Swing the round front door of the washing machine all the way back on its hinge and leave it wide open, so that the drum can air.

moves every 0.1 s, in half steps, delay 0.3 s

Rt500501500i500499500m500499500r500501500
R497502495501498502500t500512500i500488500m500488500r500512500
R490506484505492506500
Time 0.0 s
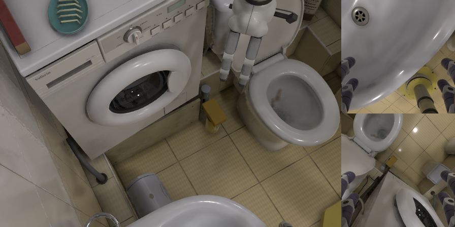C566 R550744415500600500469500405202t529383735i529616735m471616735r471384735e663647446 L570766253500600500531500595202t529617735i529383735m471383735r471617735e630700153

R481512473510486509500t500510499i500489499m500489499r500511499e492498493
R473516465513482512500t500506499i500490499m500490499r500510499e485508500
R465522462516478515500t500505500i500489500m500489500r500511500e484508497
R457526462517476520500t500506500i500488500m500488500r500512500e485498487
R452530467516474522500t500508500i500488500m500488500r500512500e482508497
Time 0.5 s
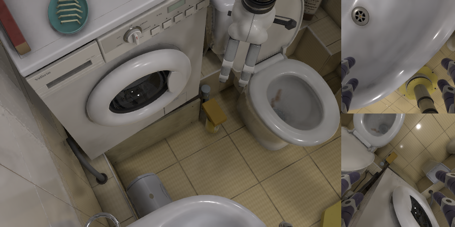C566 R547746411495600505476503403180t529397734i529602735m471602735r471398735e662647445 L570766253500600500531500595202t529617735i529383735m471383735r471617735e630700154

R450534479516474522500t500508500i500488500m500488500r500512500e479524513
R447538495516474522500t500508500i500488500m500488500r500512500e485524514
R448538507516474522500t500508500i500488500m500488500r500512500
R452538519516472524500t500509500i500488500m500488500r500512500
R457538531514472523500t500510500i500488500m500488500r500512500
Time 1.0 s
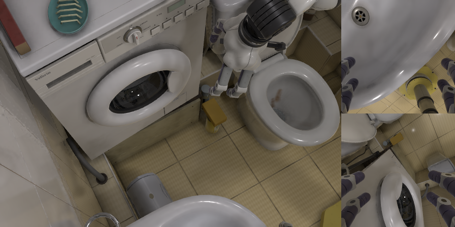C566 R533754404477595519498519402150t529408734i529584734m471584734r471416734e655649443 L570766253500600500531500595202t529617735i529383735m471383735r471617735e630700154

R463538541516474522500t500510500i500489500m500489500r500511500
R468536545516474522500t500510500i500495500m500495500r500505500
R475534543515476521500t500510500i500496500m500496500r500504500
R481532542513478519500t500510500
R488524534512482516500t500502500i500494500m500494500r500506500
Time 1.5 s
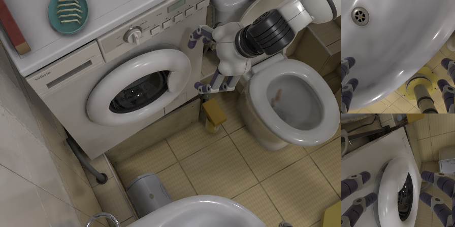C566 R520764412455585525517536409117t529423734i529566734m471566734r471434734e654653446 L570766253500600500531500595202t529617735i529383735m471383735r471617735e630701153

R493516523509488513500t500509499i500483498m500483498r500517498
R496508513504494507500t500504500i500495500m500495500r500505500
Ri500505500m500505500r500495500
hold
R500500500
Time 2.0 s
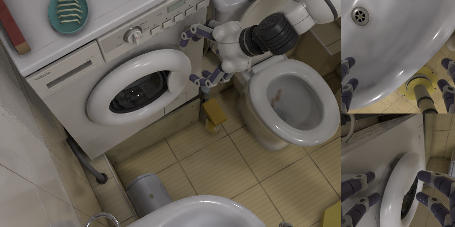C566 R515771421440576525527549417093t529436734i529554734m471554734r471445734e659660454 L570766253500600500531500595202t529617735i529383735m471383735r471617735e630701153

hold
R493504502
R484508504
R479518500
R475532494
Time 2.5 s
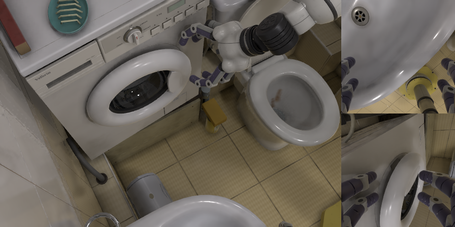C566 R515771421439576525527549417101t529437734i529563734m471563734r471437734e659661455 L570766253500600500531500595202t529617735i529383735m471383735r471617735e630701153

R474538490
R475538484
R485528473498500501500
R498514458496504501500
R512500439492508498500e478480468
